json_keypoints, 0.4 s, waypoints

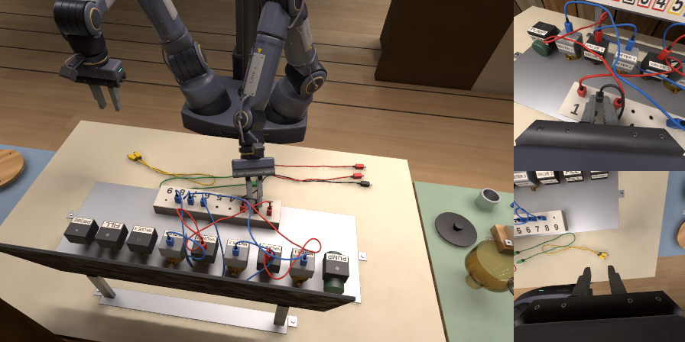R 412 -298 257, 0 -1 -100, -1 -100 1, 31. L 525 102 68, 69 19 -70, 26 -97 0, 13. Base. Camera 1044 158 797, -65 -7 -75, -14 99 3
{"right": {"points": [412.1, -296.1, 376.6, 411.7, -272.1, 256.3, 411.5, -323.0, 256.9]}, "left": {"points": [441.7, 79.9, 151.5, 529.3, 86.5, 68.1, 520.8, 118.2, 68.1]}, "base": [0.0, 0.0, 0.000]}

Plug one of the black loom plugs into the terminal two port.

{"right": {"points": [412.0, -296.1, 376.8, 411.5, -272.2, 256.5, 411.3, -323.0, 257.2]}, "left": {"points": [442.6, 80.8, 136.6, 527.2, 93.0, 51.8, 522.1, 112.4, 51.8]}, "base": [0.1, 0.1, 0.000]}
